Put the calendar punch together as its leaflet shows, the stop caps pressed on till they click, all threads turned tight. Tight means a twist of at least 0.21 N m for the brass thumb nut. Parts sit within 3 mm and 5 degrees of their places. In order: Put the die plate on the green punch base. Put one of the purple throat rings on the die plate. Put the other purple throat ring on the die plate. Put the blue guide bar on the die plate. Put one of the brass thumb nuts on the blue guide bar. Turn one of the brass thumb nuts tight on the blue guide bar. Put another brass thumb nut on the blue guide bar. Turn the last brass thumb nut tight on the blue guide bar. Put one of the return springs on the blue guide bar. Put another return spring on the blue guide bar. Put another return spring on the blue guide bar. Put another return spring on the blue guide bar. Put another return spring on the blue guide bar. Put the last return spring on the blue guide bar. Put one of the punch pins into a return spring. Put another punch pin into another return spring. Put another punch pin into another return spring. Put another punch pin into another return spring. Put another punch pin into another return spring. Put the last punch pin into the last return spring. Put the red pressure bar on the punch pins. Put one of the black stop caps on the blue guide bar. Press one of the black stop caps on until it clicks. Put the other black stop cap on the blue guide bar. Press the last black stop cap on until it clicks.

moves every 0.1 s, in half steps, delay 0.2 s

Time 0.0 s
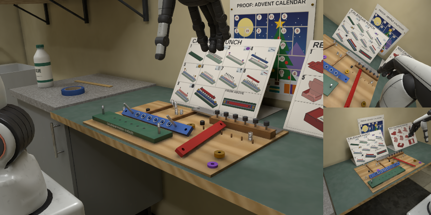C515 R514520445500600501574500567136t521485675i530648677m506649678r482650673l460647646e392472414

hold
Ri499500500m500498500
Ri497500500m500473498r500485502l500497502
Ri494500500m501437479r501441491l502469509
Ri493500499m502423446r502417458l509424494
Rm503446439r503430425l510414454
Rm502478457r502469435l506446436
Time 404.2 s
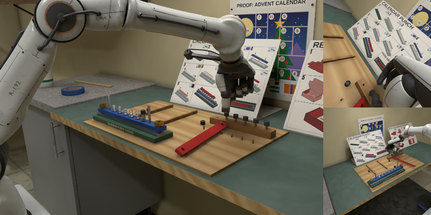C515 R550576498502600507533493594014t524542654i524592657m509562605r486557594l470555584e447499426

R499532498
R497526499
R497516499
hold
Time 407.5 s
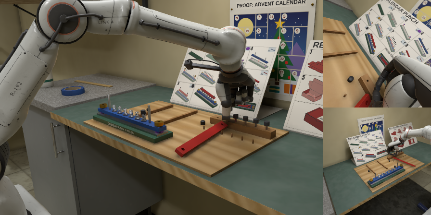C515 R550581498502600507533493594001t525550654i526581657m509562592r486558582l469559574e447499426

R418442496m500502498r499502499
R402460498
R394476499501500502500
R393484497
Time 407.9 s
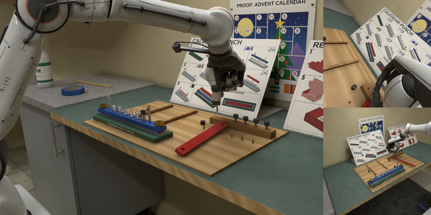C515 R540569497503600507533492594001t525550654i526581657m509563590r486559580l469559572e437493423

R392488495
R391490497
R391488497
R393488497
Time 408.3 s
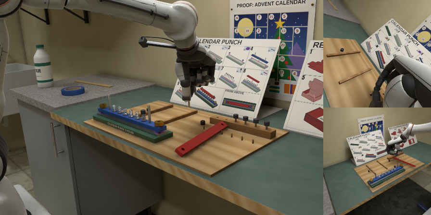C515 R515565496503600508533492594002t525550654i526581657m509564589r485560580l469559572e412483415

R392490495
R392492495
R408500496
R435514497
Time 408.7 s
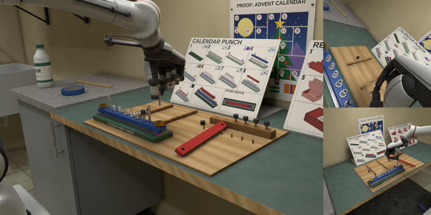C515 R491563496503600508533492594002t525550654i526581657m509564589r485560580l469559572e393482406

R461518498
R485510501
hold
hold
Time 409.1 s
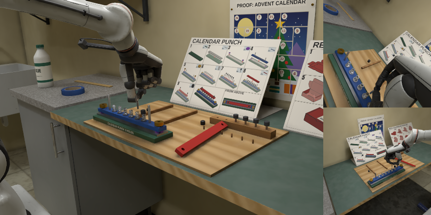C515 R478565495503600507533492594002t525550654i526581657m509564589r485560580l469559572e387483402

R499498498
R499504498
R499516498
R499524498
